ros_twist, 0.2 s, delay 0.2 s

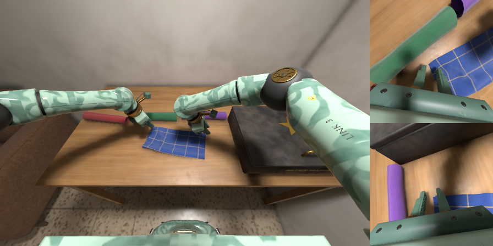R 533 -111 45, 12 -53 -84, -99 0 -14, 26. L 570 178 45, 21 -26 -94, -79 -61 -1, 26. Base. Head 0 50. Camera 167 0 530, 64 0 -77, 0 -100 0

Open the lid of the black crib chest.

right_twist: {linear: {x: 0.006, y: -0.014, z: 0.046}, angular: {x: 0.00, y: 0.00, z: 0.00}}
right_gripper: {position: 0.026}
left_twist: {linear: {x: 0.006, y: 0.017, z: 0.048}, angular: {x: 0.00, y: 0.00, z: 0.00}}
left_gripper: {position: 0.026}
cmd_vel: {linear: {x: 0.000, y: 0.000}, angular: {z: 0.00}}
head: {pan: 0.00, tilt: 0.00}
